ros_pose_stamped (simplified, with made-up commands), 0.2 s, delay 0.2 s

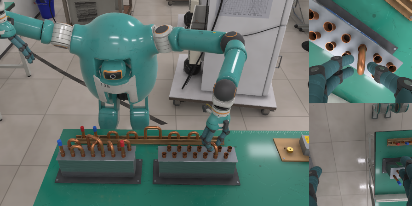R 336 -342 1201, 0 0 -100, 0 100 0, 126, tips 0 -75 146, 12 74 147, -12 74 147. L 537 416 963, 3 -4 -100, -51 86 -5, 21, tips 0 20 145, 12 -19 147, -12 -19 147. Base. Camera 1313 234 1748, -79 -3 -61, -3 100 -1
right_pose: {position: {x: 0.3362, y: -0.3421, z: 1.2014}, orientation: {x: 0.000, y: -1.000, z: -0.001, w: 0.000}}
right_gripper: {position: 0.1261}
right_thumb: {thumb_x: 0.0000, thumb_y: -0.0749, thumb_z: 0.1456}
right_index: {index_x: 0.0115, index_y: 0.0737, index_z: 0.1467}
right_middle: {middle_x: -0.0115, middle_y: 0.0737, middle_z: 0.1467}
left_pose: {position: {x: 0.5372, y: 0.4164, z: 0.9625}, orientation: {x: -0.266, y: 0.964, z: -0.024, w: 0.009}}
left_gripper: {position: 0.0213}
left_thumb: {thumb_x: 0.0000, thumb_y: 0.0197, thumb_z: 0.1453}
left_index: {index_x: 0.0115, index_y: -0.0187, index_z: 0.1470}
left_middle: {middle_x: -0.0115, middle_y: -0.0186, middle_z: 0.1469}
base: {forward: 0.0000, left: 0.0000, turn_left: 0.000}

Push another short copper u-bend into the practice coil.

right_pose: {position: {x: 0.3362, y: -0.3421, z: 1.2013}, orientation: {x: 0.000, y: -1.000, z: -0.001, w: 0.000}}
left_pose: {position: {x: 0.5300, y: 0.4144, z: 1.0094}, orientation: {x: -0.296, y: 0.955, z: -0.024, w: 0.009}}
left_gripper: {position: 0.0219}
left_index: {index_x: 0.0115, index_y: -0.0189, index_z: 0.1469}
left_middle: {middle_x: -0.0115, middle_y: -0.0188, middle_z: 0.1469}
base: {forward: -0.0001, left: 0.0000, turn_left: 0.000}
